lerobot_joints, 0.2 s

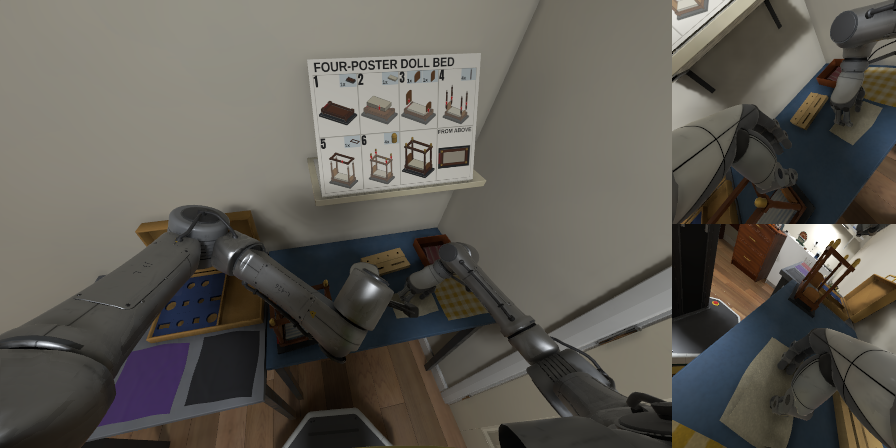R joints 13 36 -16 91 73 -86 -79, 501 -316 18, 0 -1 -100, -12 99 -1, 43, tips 14 23 134, 26 81 135, 7 82 135, -11 44 71. L joints 70 17 -96 129 27 -101 116, 414 -104 232, 0 0 -100, -98 19 0, 32, tips 15 -27 134, 25 -74 136, 7 -74 135, -11 -43 71. Torso joints 863. Base. Head -4 45. Camera 137 -8 784, 70 -5 -71, -7 -100 0
{"right_j1.pos": 12.9, "right_j2.pos": 35.6, "right_j3.pos": -16.4, "right_j4.pos": 90.9, "right_j5.pos": 73.3, "right_j6.pos": -85.8, "right_j7.pos": -79.5, "right_grip.pos": 41, "right_thumb_x.pos": 14.0, "right_thumb_y.pos": 22.9, "right_thumb_z.pos": 134.0, "right_index_x.pos": 25.5, "right_index_y.pos": 81.4, "right_index_z.pos": 135.4, "right_middle_x.pos": 7.0, "right_middle_y.pos": 81.9, "right_middle_z.pos": 135.0, "right_ring_x.pos": -10.6, "right_ring_y.pos": 43.7, "right_ring_z.pos": 70.6, "left_j1.pos": 70.3, "left_j2.pos": 17.3, "left_j3.pos": -95.8, "left_j4.pos": 129.2, "left_j5.pos": 27.1, "left_j6.pos": -101.3, "left_j7.pos": 115.7, "left_grip.pos": 30, "left_thumb_x.pos": 14.6, "left_thumb_y.pos": -26.7, "left_thumb_z.pos": 134.4, "left_index_x.pos": 25.4, "left_index_y.pos": -74.4, "left_index_z.pos": 135.5, "left_middle_x.pos": 6.6, "left_middle_y.pos": -74.4, "left_middle_z.pos": 135.2, "left_ring_x.pos": -10.7, "left_ring_y.pos": -43.5, "left_ring_z.pos": 71.2, "t1.pos": 862.8, "forward.pos": 0.0, "left.pos": 0.0, "turn_left.pos": 0.0, "pan.pos": -3.9, "tilt.pos": 45.0}

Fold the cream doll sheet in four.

{"right_j1.pos": 13.0, "right_j2.pos": 35.7, "right_j3.pos": -16.3, "right_j4.pos": 90.6, "right_j5.pos": 73.5, "right_j6.pos": -85.9, "right_j7.pos": -79.7, "right_grip.pos": 41, "right_thumb_x.pos": 14.0, "right_thumb_y.pos": 21.9, "right_thumb_z.pos": 134.0, "right_index_x.pos": 25.5, "right_index_y.pos": 80.0, "right_index_z.pos": 135.4, "right_middle_x.pos": 7.0, "right_middle_y.pos": 81.4, "right_middle_z.pos": 135.0, "right_ring_x.pos": -10.6, "right_ring_y.pos": 43.7, "right_ring_z.pos": 71.8, "left_j1.pos": 70.3, "left_j2.pos": 17.3, "left_j3.pos": -95.8, "left_j4.pos": 129.2, "left_j5.pos": 27.1, "left_j6.pos": -101.3, "left_j7.pos": 115.7, "left_grip.pos": 31, "left_thumb_x.pos": 15.0, "left_thumb_y.pos": -26.4, "left_thumb_z.pos": 134.5, "left_index_x.pos": 25.5, "left_index_y.pos": -74.3, "left_index_z.pos": 135.4, "left_middle_x.pos": 6.5, "left_middle_y.pos": -74.5, "left_middle_z.pos": 135.2, "left_ring_x.pos": -10.8, "left_ring_y.pos": -43.4, "left_ring_z.pos": 71.3, "t1.pos": 862.9, "forward.pos": 0.0, "left.pos": 0.0, "turn_left.pos": 0.0, "pan.pos": -3.9, "tilt.pos": 44.9}
